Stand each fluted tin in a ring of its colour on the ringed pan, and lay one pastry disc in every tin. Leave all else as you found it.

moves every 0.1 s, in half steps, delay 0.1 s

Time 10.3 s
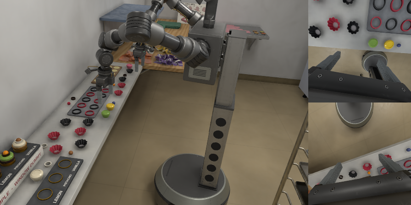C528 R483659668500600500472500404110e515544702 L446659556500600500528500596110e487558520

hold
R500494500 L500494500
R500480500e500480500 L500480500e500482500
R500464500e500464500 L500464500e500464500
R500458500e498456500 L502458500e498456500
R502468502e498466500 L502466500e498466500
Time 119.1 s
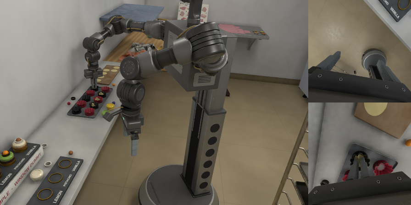C528 R410692653500600500588500548008e443596696 L486651451500600500468500595110e540550445

R502472505
R504450520
R513448555
R523464591500500500510
R527480615e562484583
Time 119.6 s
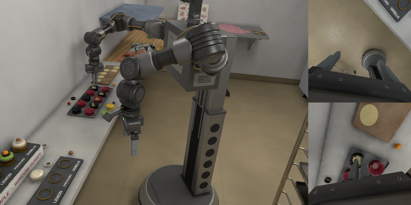C528 R412684660500600500588500548008e446592701 L486651451500600500468500595110e540550445

R527494619e566490576
R527500619
R528500618
R528500618
R528500618
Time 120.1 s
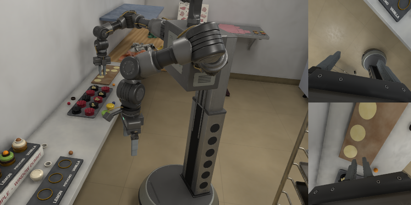C528 R419682690500600500588500548018e463591721 L486651451500600500468500595110e540550445

R528500618
R527500619
R526500617
R526500617
R528500618
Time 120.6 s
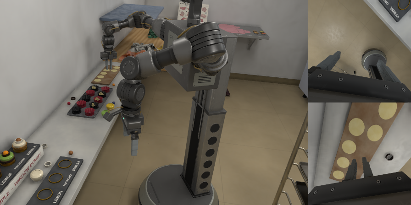C528 R425683720500600500587500548018e479592732 L486651451500600500468500595110e540550445

R528500618
R527504615
R523506609
R519510589
R514510564
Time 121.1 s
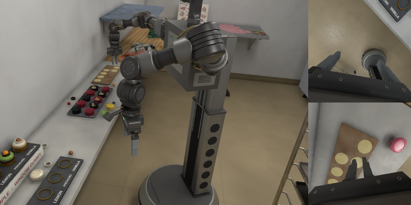C528 R432683749500600499588500548018e487593736 L486650451500600500468500595110e540550445

R509508533
R503502512
hold
hold
R501518498
R501536498
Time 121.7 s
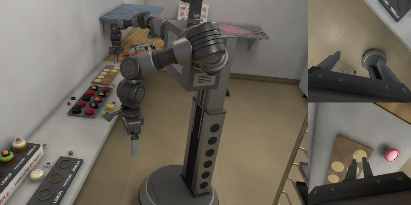C528 R434685755500600500588500548018e487594736 L486651451500600500468500595110e540550445

R503540499
R500530500
R500520500
R500514500500500500482
R500508500
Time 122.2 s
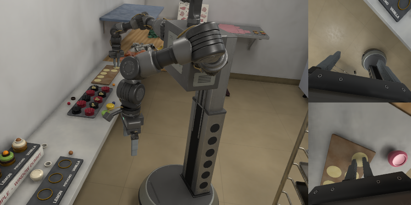C528 R434692755500600500588500548018e485595735 L486651451500600500468500595110e540550445

R500504500
hold
hold
hold
hold
hold
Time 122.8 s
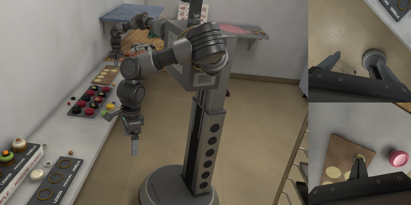C528 R434693755500600500588500548002e484595735 L486651451500600500468500595110e540550445

R500480500500500500507
R500456491
R498444459
R496448425
R497464401
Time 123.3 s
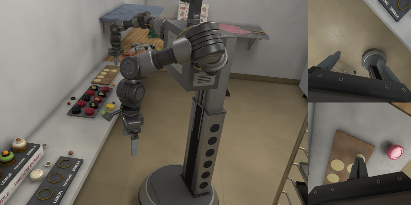C528 R433685750500600500588500548002e488594737 L486650451500600500468500595110e540550445

R495482391
R494496388
R494500388
R496502389
R496500387
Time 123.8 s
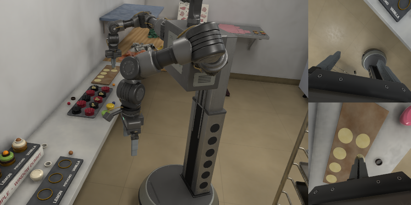C528 R432682723500600501588500548002e488593737 L486651451500600500468500595110e540550445

R496500387
R495500386
R494500388e444496469
R496500389e438494463
R496500389e432494456
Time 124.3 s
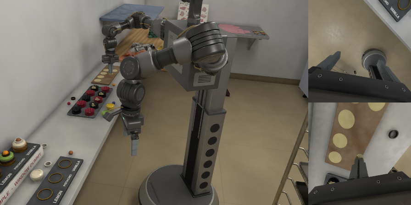C528 R431682694500600501588500548002e476593731 L486650451500600500468500595110e540550445

R496500389
R494498388
R496502389e427494436
R496504394e427490430
R495506400e437490428
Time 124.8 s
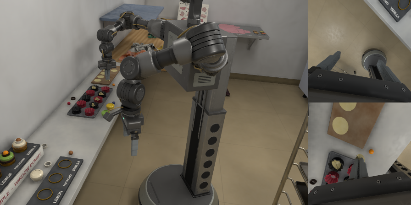C528 R429682666500600501588500548002e459592717 L486651451500600500468500595110e540550445

R496508420
R499510442
R499506471
hold
R500500500
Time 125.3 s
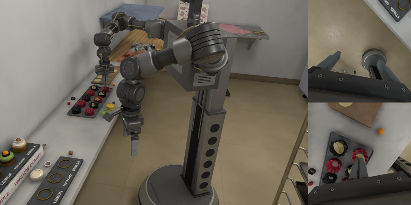C528 R429684651500600500588500548002e447592703 L486651451500600500468500595110e540550445

hold
hold
R500522500500500500490
R502542501
R502544501
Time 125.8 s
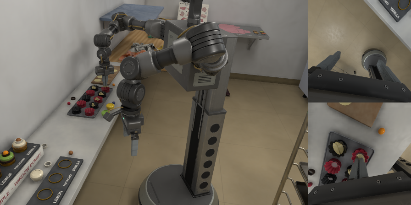C528 R429686651500600500588500548002e447592703 L486651451500600500468500595110e540550445

R501530503500500500510
R500516500500500500507
hold
hold
hold
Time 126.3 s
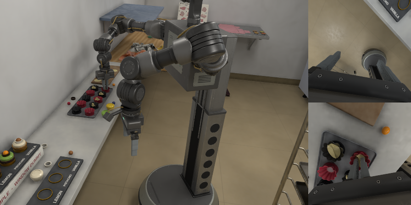C528 R429692651500600500588500548008e446596702 L486651451500600500468500595110e540550445

R499500502
hold
hold
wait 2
R502474505
R501452516
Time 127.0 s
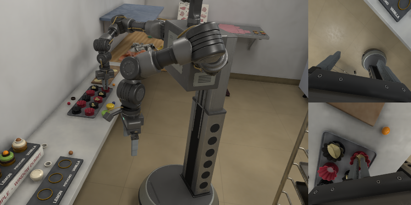C528 R429692651500600500588500548008e447596702 L486651451500600500468500595110e540550445

R501448549
R502464588500500500510
R504480611
R504492617
R504500617
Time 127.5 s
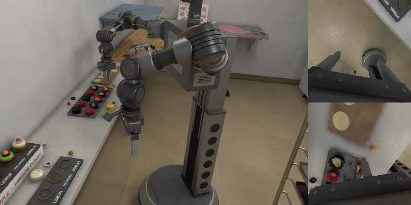C528 R429682669500600500588500548018e457592715 L486651451500600500468500595110e540550445

R502500616
R503500614
R504500617
R504500617
R504500617
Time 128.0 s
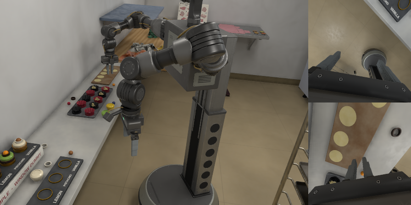C528 R430682699501600500588500548018e475592730 L486651451500600500468500595110e540550445

R503500614
R502502616
R501504614
R502506607
R502510588
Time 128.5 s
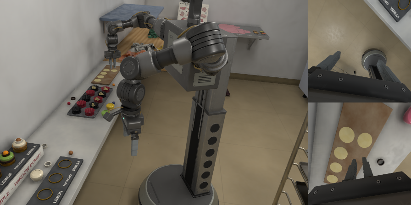C528 R431683728501600500588500548018e486593736 L486651451500600500468500595110e540550445

R502510561
R500508531
R499502511
hold
hold
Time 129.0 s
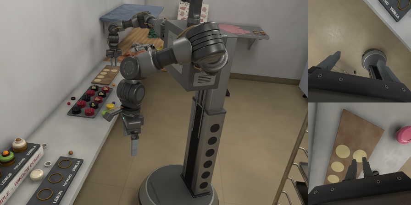C528 R431685739501600500588499548018e487593736 L486651451500600500468500595110e540550445

hold
R501518498499500502500
R503536499
R503540499
R501532498
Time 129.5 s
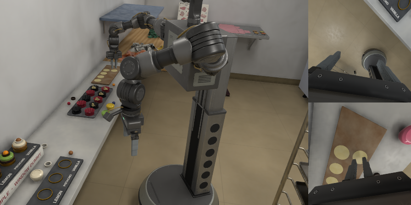C528 R431689738500600500588500548018e487594736 L486651451500600500468500595110e540550445

R501520498
R500512500500500500482
R500508500
hold
hold
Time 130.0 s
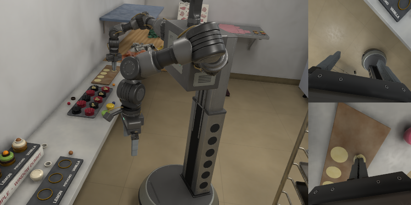C528 R431693738500600500588500548002e485595735 L486651451500600500468500595110e540550445

hold
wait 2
R499480497500500500507
R498456490
R490442460
R485448426
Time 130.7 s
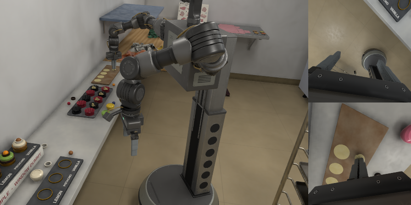C528 R431688737500600500588500548002e486594736 L486651451500600500468500595110e540550445

R479466401
R477484391
R474496388
R475500390
R474502392
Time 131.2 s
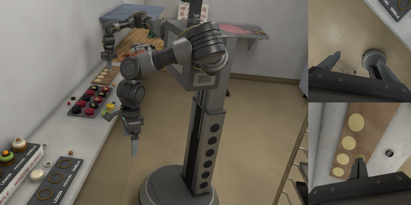C528 R425682711500600500588500548002e480593733 L486651451500600500468500595110e540550445

R475500390e436498458 Le500500500
R476500389e434498453
R476498389e436498449
R476500389e430500442
R475500390e429490435
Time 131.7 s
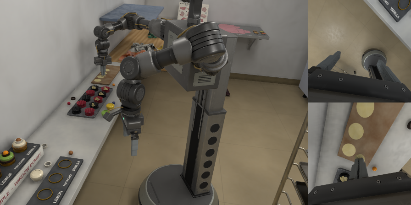C528 R419682683500600500588500548002e464593722 L486651451500600500468500595110e540550445

R474500392e430488429
R476500389e433482421 Le497496501
R476500389e438488417
R475500390e443492415
R476502393
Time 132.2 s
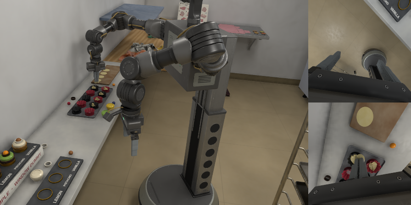C528 R412682656500600500588500548002e447590703 L486651451500600500468500595110e540550445

R479506401e454496416
R484510419e465492425
R486508442e475492446
R492506470
hold
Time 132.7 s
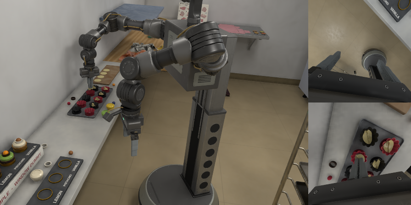C528 R408684635500600500588500548002e437589683 L486651451500600500468500595110e540550445

hold
hold
hold
R500520500500500500490
R500540500
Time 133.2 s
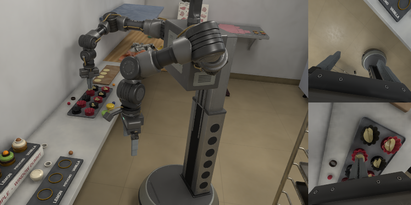C528 R408684635499600500588501548002e436589682 L486651451500600500468500595110e540550445

R500544500
R500532500500500500510
R500516500500500500507
R500506500
hold
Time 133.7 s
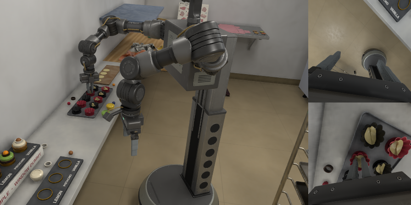C528 R408692635500600500588500548011e436594681 L486651451500600500468500595110e540550445

hold
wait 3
R501474507
R502450519
R504448555
R509464593500500500510
